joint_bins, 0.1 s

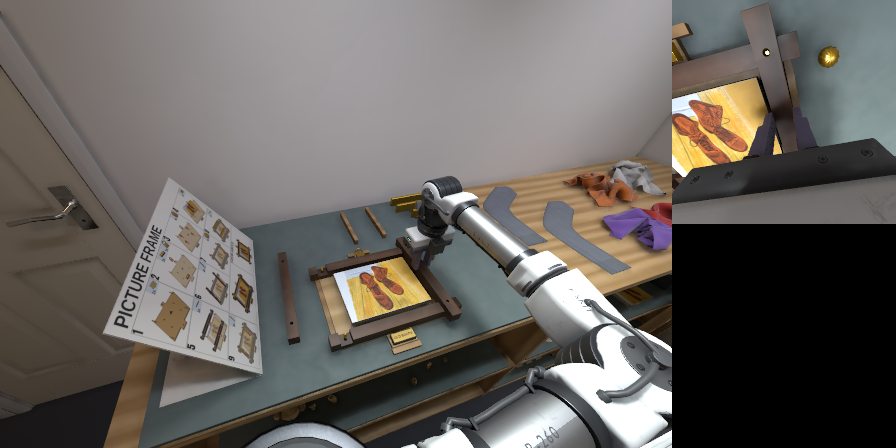R joints 92 92 -87 96 -89 93 3, 620 -381 912, 0 -2 -100, 0 -100 2, 25. Torso joints 625. Base. Camera 252 -25 1427, 74 -23 -64, -30 -96 0

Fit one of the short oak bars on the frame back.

129 128 128 129 127 127 128 0 128 128 128 128
